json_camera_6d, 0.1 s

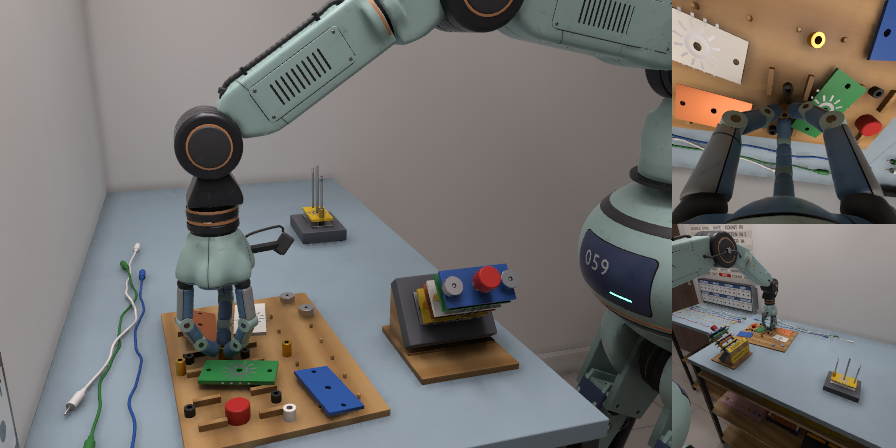R -142 147 730, 0 95 31, 0 31 -95, 7, tips 0 -11 147, 11 7 147, -10 5 146. Base. Camera 405, 0 -95 -32
{"arm": {"position": [-0.142, 0.147, 0.730], "rotation": [1.000, -0.004, 0.004, 0.005, 0.309, -0.951], "gripper": 0.007, "thumb": [0.000, -0.011, 0.147], "index": [0.011, 0.007, 0.147], "middle": [-0.010, 0.005, 0.146]}, "base": [0.000, 0.000, 0.000]}

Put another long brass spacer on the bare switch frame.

{"arm": {"position": [-0.141, 0.133, 0.727], "rotation": [1.000, -0.003, 0.004, 0.005, 0.309, -0.951], "gripper": 0.000, "thumb": [0.000, -0.006, 0.144], "index": [0.004, 0.002, 0.143], "middle": [-0.004, 0.003, 0.143]}, "base": [0.000, 0.000, 0.000]}
